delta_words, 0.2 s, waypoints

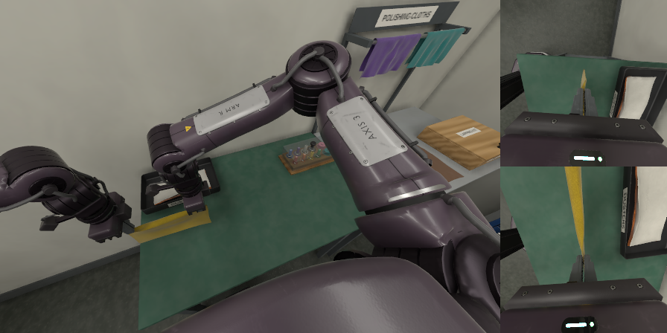R -161 504 266, -2 100 5, -34 -5 94, 3. L -357 505 194, -2 100 5, -34 -5 94, 2. Base. Camera 683, 0 75 66, 100 0 0

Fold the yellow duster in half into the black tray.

R left 4 up 2 away 30 tipaway 2 ccw 1 tipleft 1 open 3 L left 4 up 3 away 29 tipaway 2 tipleft 1 open 2 B500500500
